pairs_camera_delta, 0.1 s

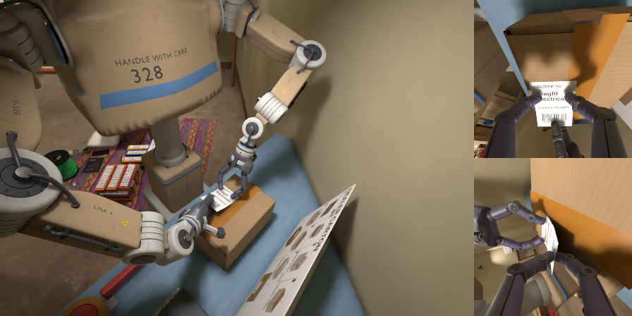R -83 144 670, 22 -15 96, -36 91 22, 0, tips 0 -5 145, 0 6 145. L -32 111 727, -37 86 35, 75 50 -43, 37, tips 0 27 146, 0 -26 147. Base. Camera 741, 7 -71 -70

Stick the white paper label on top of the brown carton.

R: position x=+0 y=+0 z=+0 thumb thumb_x=+0 thumb_y=+24 thumb_z=-15 index index_x=+0 index_y=-35 index_z=-25 | L: position x=-2 y=+5 z=+3 rotation rx=+0.0 ry=-0.1 rz=-0.1 grip=-1 thumb thumb_x=+0 thumb_y=+0 thumb_z=+0 index index_x=+0 index_y=+0 index_z=+0 | base forward=+0 left=+0 turn_left=+0.0
